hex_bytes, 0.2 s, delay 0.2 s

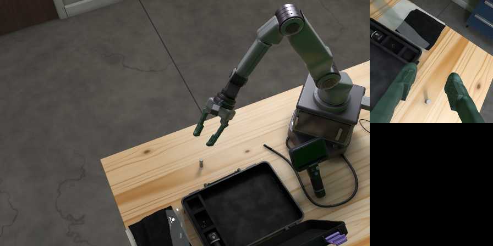R 14 1260 830, -49 71 -51, -72 0 69, 40. Camera 1505, -3 82 57, 100 4 0

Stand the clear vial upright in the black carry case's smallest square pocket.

66187F97E7CB71684A997
